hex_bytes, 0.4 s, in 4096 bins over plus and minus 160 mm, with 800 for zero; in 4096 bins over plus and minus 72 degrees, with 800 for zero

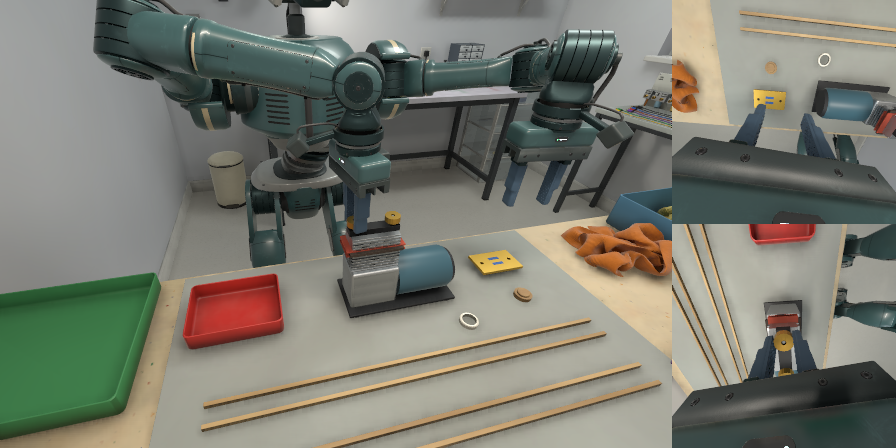R 33 287 436, 1 100 1, -39 0 92, 25. L 320 262 469, 1 100 0, -100 1 -9, 50. Base. Camera 1279, 0 56 83, 100 0 0

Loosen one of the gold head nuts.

8067FF80B8028052B0DF48008008008008008008A9800800800
